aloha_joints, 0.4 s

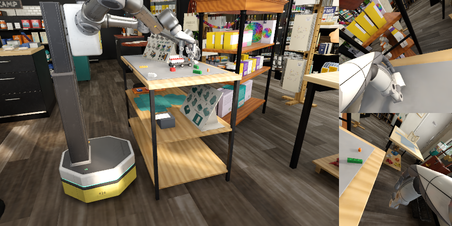R joints 70 99 -85 132 49 -56 83, 561 -427 989, -1 1 -100, 97 -26 -1, 4, tips 17 36 122, 18 65 124, 7 47 80, -10 43 71. L joints 85 21 -99 50 64 -63 93, 869 116 878, 0 0 -100, -85 -53 0, 24, tips 15 -22 122, 17 -78 123, 7 -47 76, -11 -43 69. Torso joints 699. Base. Camera 84 -1538 1167, 29 88 -38, 95 -32 -2
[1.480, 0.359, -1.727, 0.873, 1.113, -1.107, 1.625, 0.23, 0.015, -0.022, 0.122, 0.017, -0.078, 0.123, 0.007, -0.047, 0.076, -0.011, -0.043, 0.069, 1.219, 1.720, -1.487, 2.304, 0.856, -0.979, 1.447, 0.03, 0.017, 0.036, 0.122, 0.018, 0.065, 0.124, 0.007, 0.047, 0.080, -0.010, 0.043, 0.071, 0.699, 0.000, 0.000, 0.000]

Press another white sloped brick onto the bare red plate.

[1.496, 0.381, -1.717, 0.920, 1.109, -1.130, 1.637, 0.09, 0.016, -0.033, 0.120, 0.018, -0.067, 0.120, 0.007, -0.047, 0.072, -0.011, -0.044, 0.064, 1.219, 1.720, -1.487, 2.305, 0.855, -0.979, 1.447, 0.04, 0.017, 0.036, 0.122, 0.018, 0.065, 0.123, 0.007, 0.047, 0.080, -0.010, 0.043, 0.070, 0.699, 0.000, 0.000, 0.000]
